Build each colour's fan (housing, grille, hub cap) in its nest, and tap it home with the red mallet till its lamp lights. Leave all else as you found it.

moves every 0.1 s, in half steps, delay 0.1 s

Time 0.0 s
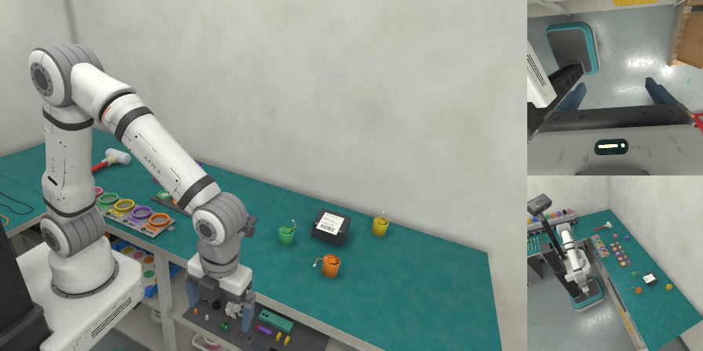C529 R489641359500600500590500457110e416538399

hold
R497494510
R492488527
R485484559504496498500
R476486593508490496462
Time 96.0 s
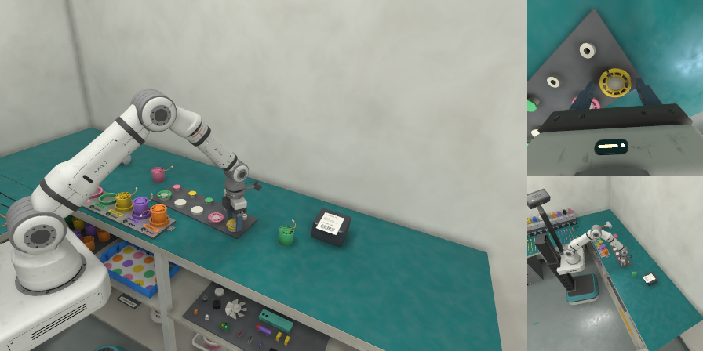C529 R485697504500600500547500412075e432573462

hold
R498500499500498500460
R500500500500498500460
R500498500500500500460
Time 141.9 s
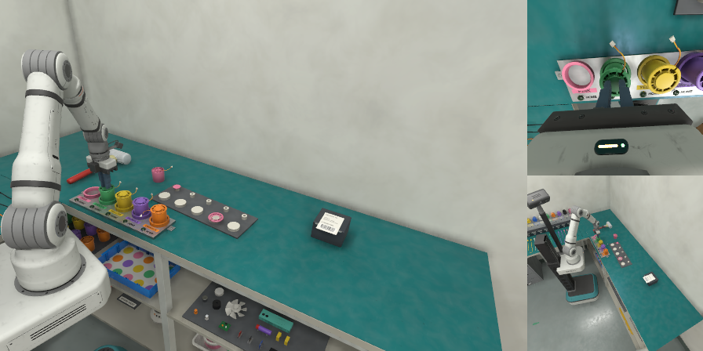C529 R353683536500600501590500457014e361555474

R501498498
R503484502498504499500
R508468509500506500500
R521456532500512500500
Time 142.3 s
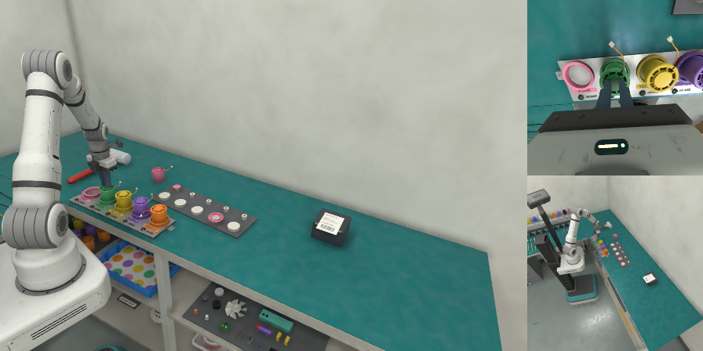C529 R354680536501600500589500455014e362554472

R539454558500518500540
R559464584500524500540
R570476599500526500540
R574490607500528500540
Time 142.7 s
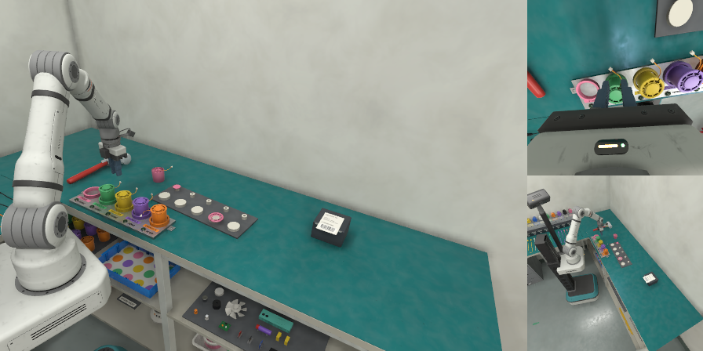C529 R363673549500600500583500444025e365555474

R574500610500528500540
R575510609501528498533
R575518606501528498500
R568526598501526498500
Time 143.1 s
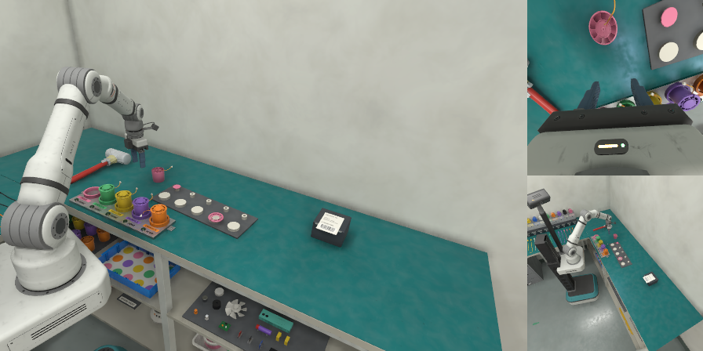C529 R378674571501600500570499429061e372568488

R558534585502524501500
R540536559502518501500
R523534536501510498500
R509520515501504498500
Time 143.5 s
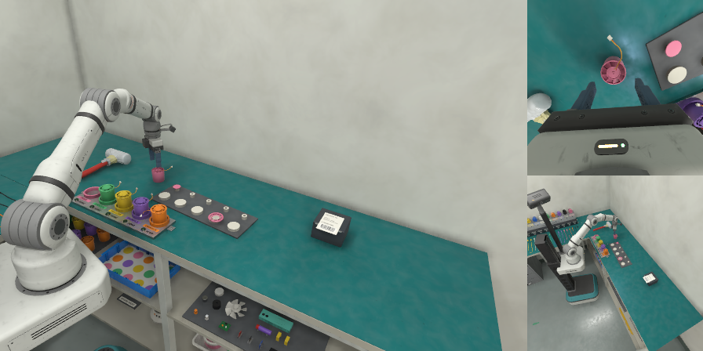C529 R389680587500600499558500419072e379585500

hold
hold
hold
hold
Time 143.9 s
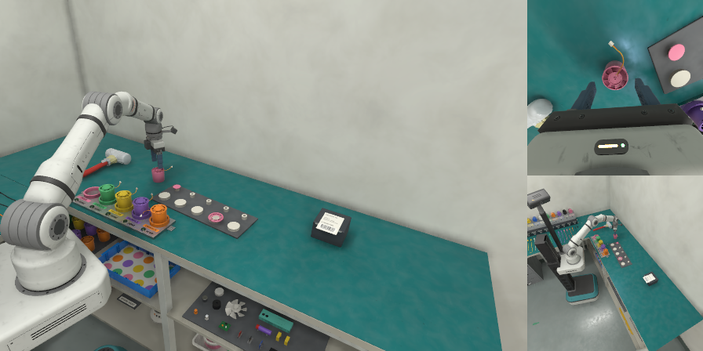C529 R390682588500600500557500418072e379589502

hold
R498514499
R498532499
R498546499500498500500
R497548500
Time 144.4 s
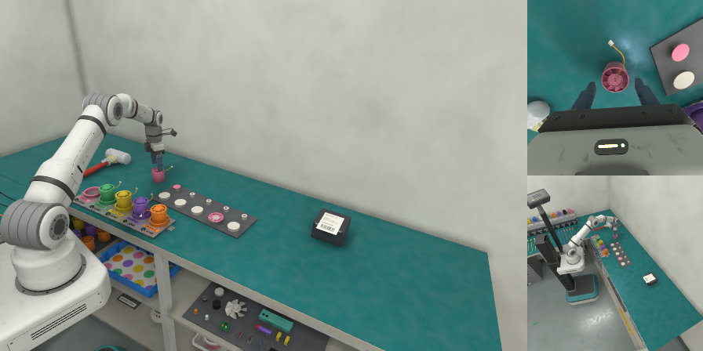C529 R389686588500600500558500418072e379590502

R498542499
R500532500
R501518498
hold
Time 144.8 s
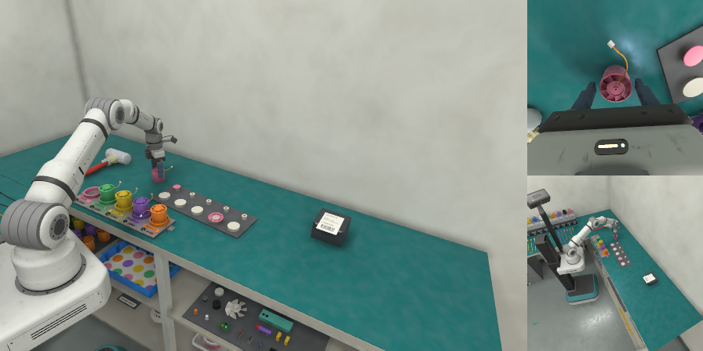C529 R389694588500600500558500419072e379594504

hold
R500498500502500501478
hold
hold
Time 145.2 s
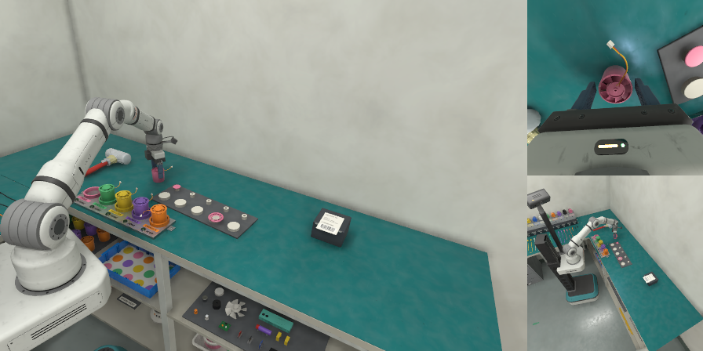C529 R389695587500600501558501419062e380594504

hold
hold
hold
R500500500500500500493
R500500500500500500504
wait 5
R492484494
R481466485500502500500
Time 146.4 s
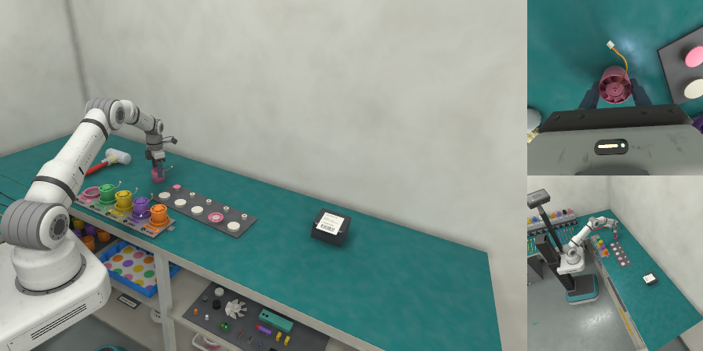C529 R389695587500600501558501419055e380594504

R454452467
R428452447498504499500
R407456431498504499500
R398462423500506500500
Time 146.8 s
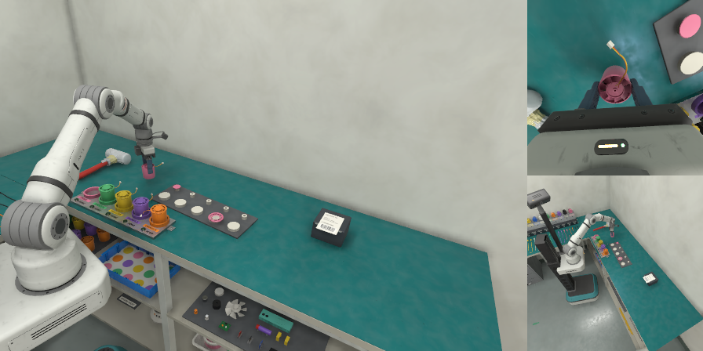C529 R376685578501600500556500417055e372579496

R396470419
R391474418499504502500
R391480418497506500500
R393486420499506502500
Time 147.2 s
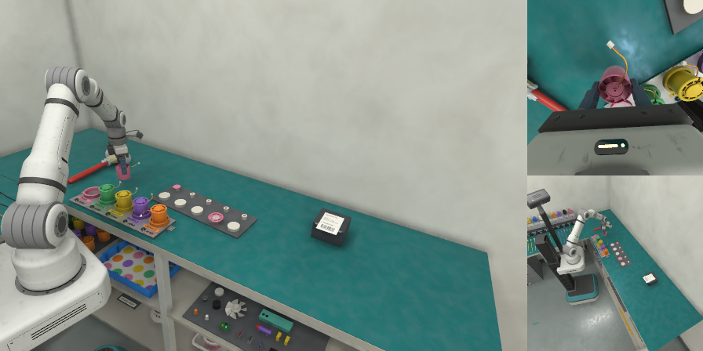C529 R354679561500600501553500415055e361565485

R399496422499504502500
R409504432500504500500
R434516451
R459522471
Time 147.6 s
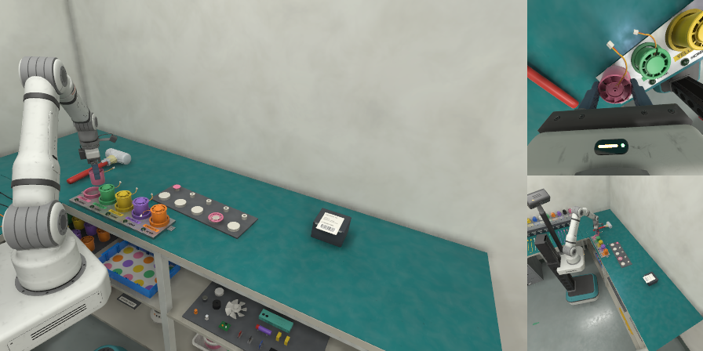C529 R336679548501600501551500414055e354560479

R484518488
hold
hold
hold
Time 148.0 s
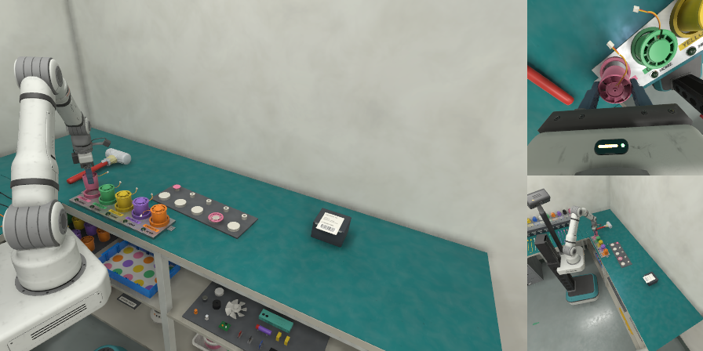C529 R333682545500600500551500414055e351561478

hold
R500514500499502502500
R501528498
R500536500
R498532499
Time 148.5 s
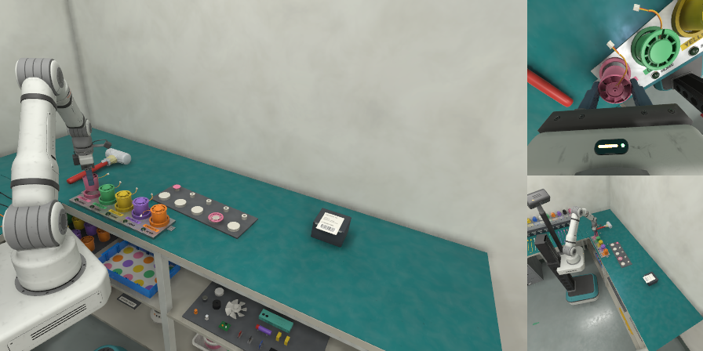C529 R333685545500600500550500413055e351562480

R498530499
R500526500
hold
R500504500
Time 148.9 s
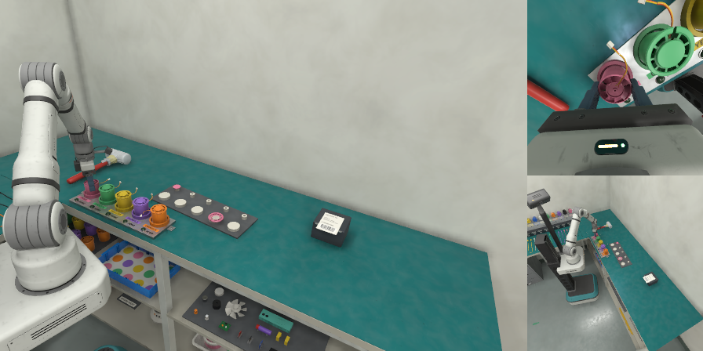C529 R333692545500600500550500413055e350565483

hold
hold
R500502500
R500500500500500500518
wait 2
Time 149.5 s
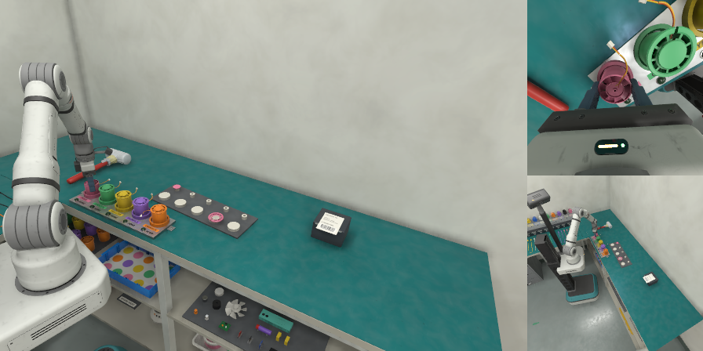C529 R333692545500600500550500413056e350565483

hold
hold
hold
R501482498
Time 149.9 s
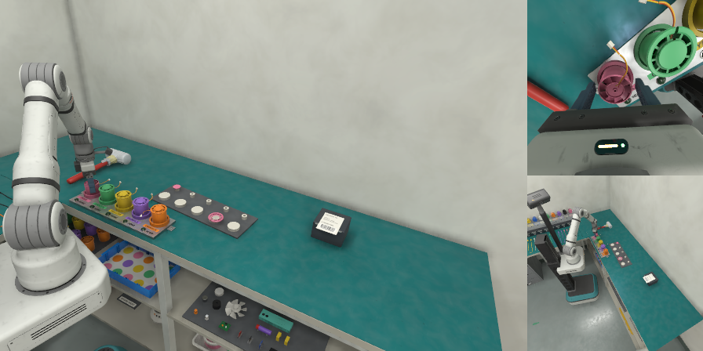C529 R333692545500600500550500413073e350565483

R501462498
R503442500
R510436497
R537444491500502500500
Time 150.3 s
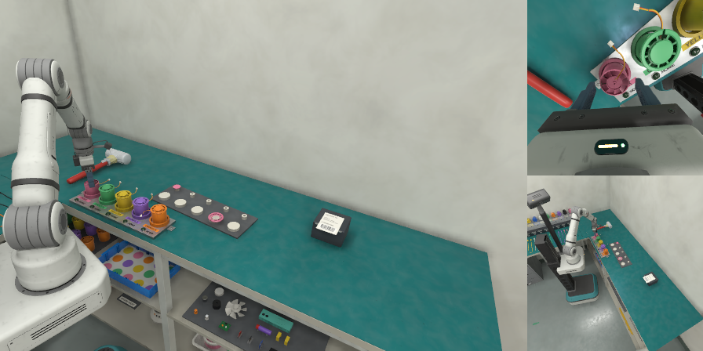C529 R334682545500600500550500413073e352560478

R569458483
R600474476
R619486471498502499500
R630494466
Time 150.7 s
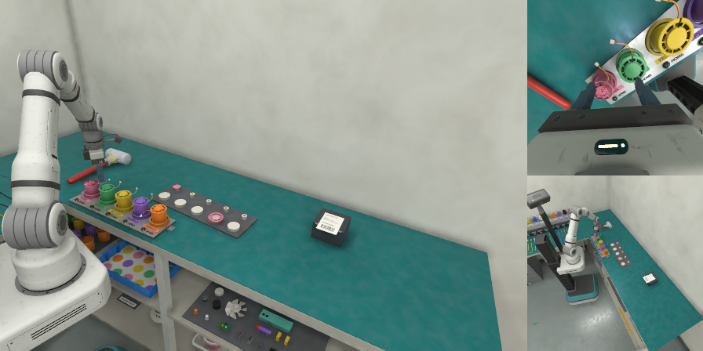C529 R349676542499600500549500413073e358555473

R631500468500502500500
R631504468500502500500
R631508468
R632510470500502497500
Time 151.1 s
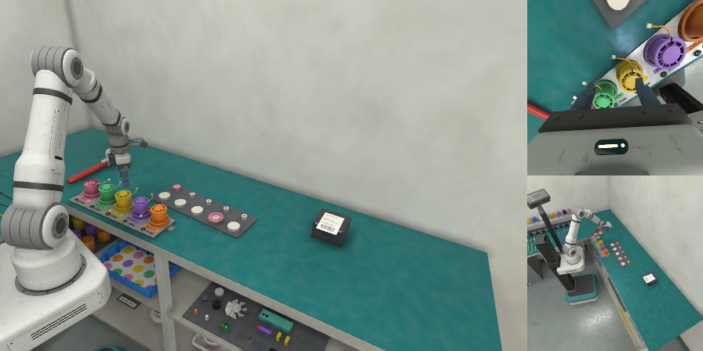C529 R380676534499600500548500412073e374551468

R632512470
R631514468500502500500
R631516468500502500500
R630518469
